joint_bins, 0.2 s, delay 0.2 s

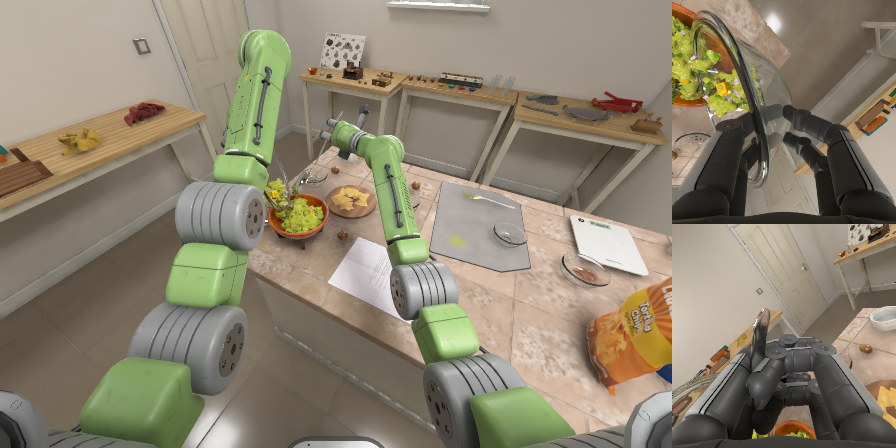R joints -9 38 37 44 51 -51 105, 846 28 317, 82 55 -14, 40 -73 -55, 0, tips 21 26 116, 18 -12 78, -18 -15 80, -18 19 115. L joints -7 65 42 17 31 -151 -25, 698 246 316, 16 46 -88, -23 88 42, 0, tips 19 4 145, 18 -10 147, -18 -11 146, -18 6 146. Torso joints 706. Base. Head 0 45. Camera 120 1 646, 71 0 -71, 0 -100 0

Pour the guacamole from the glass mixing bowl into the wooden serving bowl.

128 128 128 128 128 128 128 0 128 128 128 128 128 128 128 128 128 128 128 128 128 128 128 128 128 128 128 0 128 128 128 128 128 128 128 128 128 128 128 128 128 128 128 128 128 128
